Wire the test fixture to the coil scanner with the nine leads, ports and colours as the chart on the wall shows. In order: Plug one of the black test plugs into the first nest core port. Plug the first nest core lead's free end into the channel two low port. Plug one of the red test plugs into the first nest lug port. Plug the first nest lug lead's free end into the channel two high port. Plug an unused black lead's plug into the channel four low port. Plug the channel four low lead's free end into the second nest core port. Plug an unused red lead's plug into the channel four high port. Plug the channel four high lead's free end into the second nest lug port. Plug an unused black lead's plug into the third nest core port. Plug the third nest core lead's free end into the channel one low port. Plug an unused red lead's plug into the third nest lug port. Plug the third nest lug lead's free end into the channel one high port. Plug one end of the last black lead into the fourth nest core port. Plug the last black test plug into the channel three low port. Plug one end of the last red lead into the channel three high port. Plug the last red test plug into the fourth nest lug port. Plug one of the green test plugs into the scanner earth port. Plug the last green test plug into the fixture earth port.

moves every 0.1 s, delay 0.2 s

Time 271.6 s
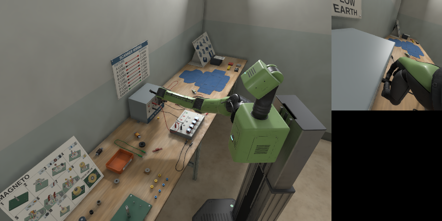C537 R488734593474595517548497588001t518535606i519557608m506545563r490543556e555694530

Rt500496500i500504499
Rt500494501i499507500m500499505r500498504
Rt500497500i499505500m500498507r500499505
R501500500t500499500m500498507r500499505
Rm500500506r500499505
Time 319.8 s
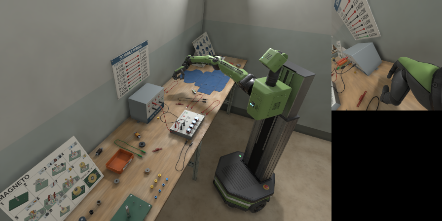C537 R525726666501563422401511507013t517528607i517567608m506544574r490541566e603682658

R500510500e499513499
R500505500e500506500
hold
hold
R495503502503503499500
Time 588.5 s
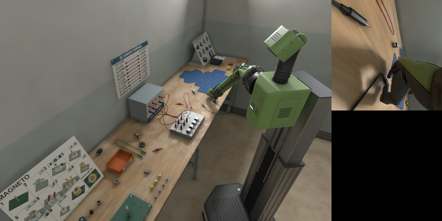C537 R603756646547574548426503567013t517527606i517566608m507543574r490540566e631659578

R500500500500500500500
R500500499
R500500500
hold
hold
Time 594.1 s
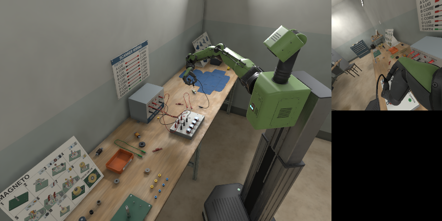C537 R546688575548557433415511449001t518534607i519556608m507545563r490543555e589625581

R503547477504504512500
R504545485504511508500
R503537494503514505500
R502528499501515502500
R501521500501512501500
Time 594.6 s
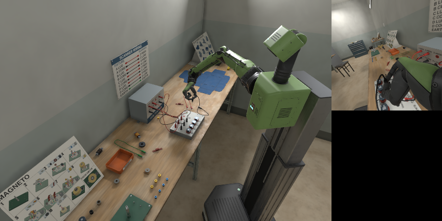C537 R546711564531567433410499457001t518534607i519556608m507545563r490543555e598632584

R500515500501509500500t502517490i504484489m500501499
R500508500500505500500t501513493i502488492r500501500
R500502500500502500500t501509495i502492495
hold
Rt501508496
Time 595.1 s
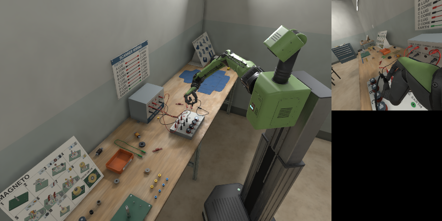C537 R546717564521568429405498470001t518535606i521556608m507546562r490544555e604637584

hold
hold
R500502500
R500508500e500508500
R500517500e500516500
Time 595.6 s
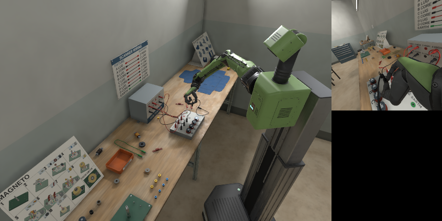C537 R546718564521568430405498470002t518534606i520556608m507546562r490544555e604637584

R500524500e501522500
R499527500e501524500
R499527500e501523500
R499524500e501522500
R499518500e499521500
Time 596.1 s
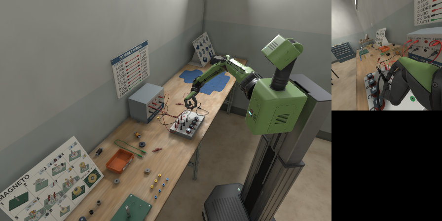C537 R546730564520568430404499471002t518534606i520556608m507546562r490544555e604649584

R499510501t501510495i501490495e498513500
hold
hold
R501499498
hold
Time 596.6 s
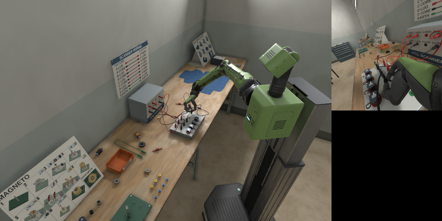C537 R546735564521568430405498470002t518534607i519556609m507546562r490544555e604655584

hold
R496503499501503500500
R492506498502506500500
R491506498502506501500
R493504499501505501500
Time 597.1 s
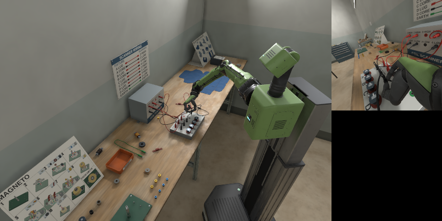C537 R544736564518568429403499474002t518534607i519556609m507546562r490544555e604655584

hold
R499501500
hold
hold
hold
hold
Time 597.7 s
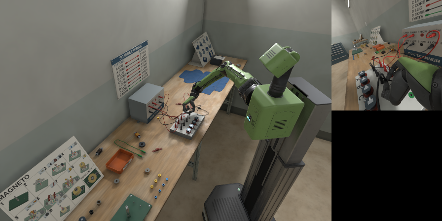C537 R542737564514569429402498478002t518534607i519556609m507546562r490544555e605656584

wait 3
R500502500501501500500
R500504500501502499500
R500505499500503499500
R500505499500503500500
R500503500501502500500
R500502500
R500503499500501500500
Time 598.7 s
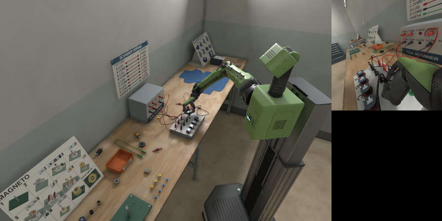C537 R542740563512570429402499482002t518534607i519556609m507546562r490544555e606657584

R500503499500502500500
R500503500
R500502500501501501500
R500502500
R500502500500501500500
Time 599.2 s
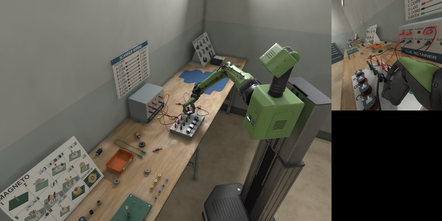C537 R542741563510570430401499485002t518534607i519556609m507546562r490544555e608658584

hold
hold
hold
R500501500
R500501500500501500500
